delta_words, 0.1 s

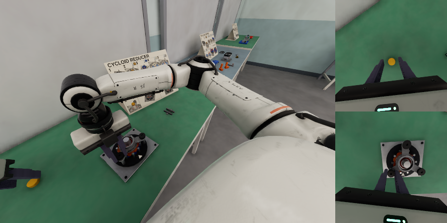R -171 381 190, 0 100 0, 73 0 68, 26. L -484 422 125, -16 94 31, 89 0 45, 53. Base. Camera 466, 0 67 74, 100 0 0

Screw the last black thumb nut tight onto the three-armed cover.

R right 2 down 1 near 2 cw 29 close 10 L right 0 B500500500
